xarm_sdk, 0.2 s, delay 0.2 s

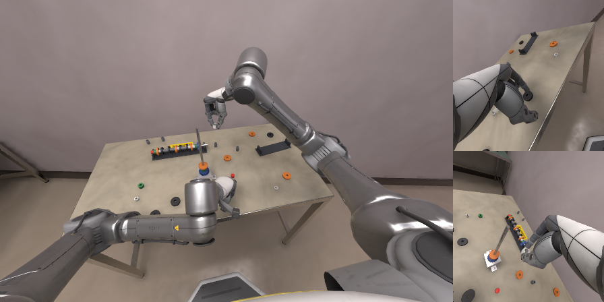R 612 -65 1053, -6 6 -100, 77 64 -1, 3, tips 16 37 134, 17 64 136, 7 48 68, -11 46 60. L 408 -78 848, -4 -7 -100, -84 54 0, 32, tips 13 -18 134, 16 -84 136, 7 -47 80, -11 -43 72. Base. Camera 135 -16 1403, 68 -13 -72, -19 -98 0
right.set_servo_cartesian([611.8, -64.7, 1052.9, -179.6, -4.7, 129.6])
right.set_gripper_position(23)
right.move_thumb(16.4, 37.4, 133.7)
right.move_index(17.4, 64.4, 135.8)
right.move_middle(7.1, 48.3, 68.0)
right.move_ring(-10.9, 46.3, 60.3)
left.set_servo_cartesian([408.1, -78.0, 848.4, -180.0, -4.8, -122.5])
left.set_gripper_position(260)
left.move_thumb(13.2, -17.6, 134.1)
left.move_index(16.3, -84.1, 135.6)
left.move_middle(6.7, -47.0, 80.0)
left.move_ring(-11.1, -43.4, 71.5)
base.move(0.0, 0.0, 0.0)

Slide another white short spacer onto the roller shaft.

right.set_servo_cartesian([605.8, -18.2, 1085.2, -180.0, -5.1, 135.8])
right.set_gripper_position(0)
right.move_thumb(17.4, 53.3, 127.9)
right.move_index(19.9, 47.4, 129.8)
right.move_middle(7.1, 48.3, 67.9)
right.move_ring(-10.9, 46.0, 60.4)
left.set_servo_cartesian([408.1, -77.6, 848.5, -180.0, -4.8, -122.5])
left.set_gripper_position(262)
left.move_thumb(13.3, -17.4, 134.1)
left.move_index(16.3, -84.2, 135.6)
left.move_middle(6.7, -47.0, 80.1)
left.move_ring(-11.1, -43.4, 71.6)
base.move(0.1, 0.1, 0.0)
